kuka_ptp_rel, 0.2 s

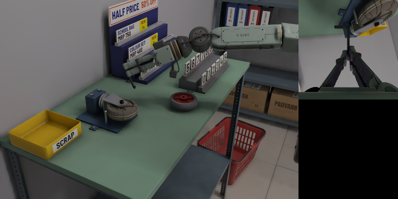R joints 112 111 -89 107 -31 22 154, 715 -354 147, 91 14 -38, -5 97 24, 6. Torso joints 573. Base. Camera 563 602 559, 8 -87 -48, -100 -9 0

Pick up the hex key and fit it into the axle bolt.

PTP_REL {A1 1.15, A2 -0.92, A3 -1.78, A4 4.09, A5 16.12, A6 -8.05, A7 3.04}
GRIP(0.0)
